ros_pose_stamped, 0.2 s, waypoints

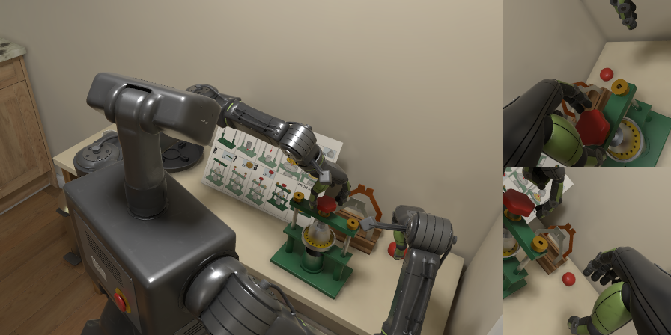R 498 -250 275, 21 5 -98, 80 56 20, 62, tips 15 8 124, 21 85 125, 4 85 125, -13 86 122, -28 88 109. L 486 -57 258, 0 0 -100, -93 37 0, 60, tips 15 -9 124, 23 -84 126, 6 -84 125, -10 -41 64, -22 -39 58. Base. Camera -222 -473 977, 56 55 -62, 73 -68 7
right_pose: {position: {x: 0.4981, y: -0.2503, z: 0.2749}, orientation: {x: 0.462, y: 0.880, z: 0.072, w: 0.081}}
right_gripper: {position: 0.0618}
right_thumb: {thumb_x: 0.0147, thumb_y: 0.0082, thumb_z: 0.1240}
right_index: {index_x: 0.0210, index_y: 0.0849, index_z: 0.1251}
right_middle: {middle_x: 0.0040, middle_y: 0.0850, middle_z: 0.1249}
right_ring: {ring_x: -0.0127, ring_y: 0.0859, ring_z: 0.1217}
right_little: {little_x: -0.0278, little_y: 0.0878, little_z: 0.1094}
left_pose: {position: {x: 0.4860, y: -0.0570, z: 0.2581}, orientation: {x: -0.563, y: 0.826, z: 0.002, w: 0.000}}
left_gripper: {position: 0.0602}
left_thumb: {thumb_x: 0.0148, thumb_y: -0.0090, thumb_z: 0.1245}
left_index: {index_x: 0.0234, index_y: -0.0842, index_z: 0.1256}
left_middle: {middle_x: 0.0061, middle_y: -0.0842, middle_z: 0.1252}
left_ring: {ring_x: -0.0102, ring_y: -0.0411, ring_z: 0.0636}
left_little: {little_x: -0.0219, little_y: -0.0395, little_z: 0.0582}
base: {forward: 0.0000, left: 0.0000, turn_left: 0.000}

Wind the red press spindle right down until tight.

right_pose: {position: {x: 0.4979, y: -0.2503, z: 0.2751}, orientation: {x: 0.462, y: 0.881, z: 0.071, w: 0.080}}
right_gripper: {position: 0.0619}
right_thumb: {thumb_x: 0.0148, thumb_y: 0.0078, thumb_z: 0.1239}
right_index: {index_x: 0.0210, index_y: 0.0852, index_z: 0.1250}
right_ring: {ring_x: -0.0127, ring_y: 0.0853, ring_z: 0.1217}
left_pose: {position: {x: 0.4860, y: -0.0570, z: 0.2585}, orientation: {x: -0.873, y: 0.488, z: 0.004, w: -0.001}}
left_gripper: {position: 0.0601}
left_thumb: {thumb_x: 0.0146, thumb_y: -0.0091, thumb_z: 0.1245}
left_index: {index_x: 0.0233, index_y: -0.0840, index_z: 0.1256}
left_middle: {middle_x: 0.0061, middle_y: -0.0852, middle_z: 0.1253}
left_ring: {ring_x: -0.0102, ring_y: -0.0399, ring_z: 0.0657}
left_little: {little_x: -0.0210, little_y: -0.0397, little_z: 0.0587}
base: {forward: -0.0001, left: 0.0003, turn_left: 0.000}
